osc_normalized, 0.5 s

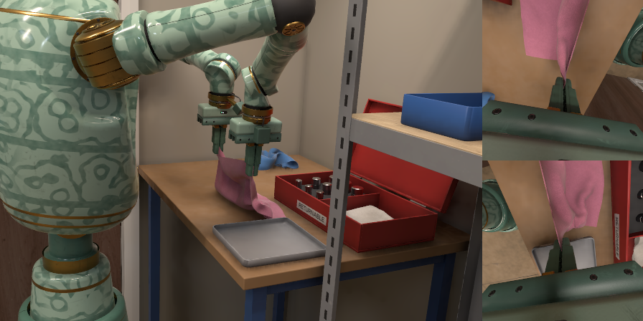R 392 -128 126, 0 8 -100, 100 -1 0, 2. L 394 91 126, 1 9 -100, -100 1 -1, 2. Base. Camera -117 -1179 449, 40 88 -25, 91 -40 5

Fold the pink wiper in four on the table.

[-0.258, -0.002, -0.098, 0.000, 0.000, 0.000, 0.95, -0.255, -0.001, -0.099, 0.000, 0.000, 0.000, 1.00, 0.000, 0.000, 0.000]
